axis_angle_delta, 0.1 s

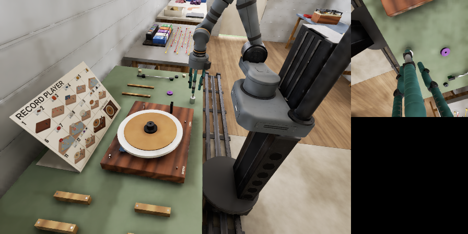R 336 -171 104, 0 0 -100, 93 36 0, 48. Base. Camera 370 729 651, 5 -75 -66, -99 -12 6

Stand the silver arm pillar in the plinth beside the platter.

position: 0.1 0.0 -0.3; rotation: -0.96 0.30 -0.02 0.2
base: 0.0 0.0 0.0
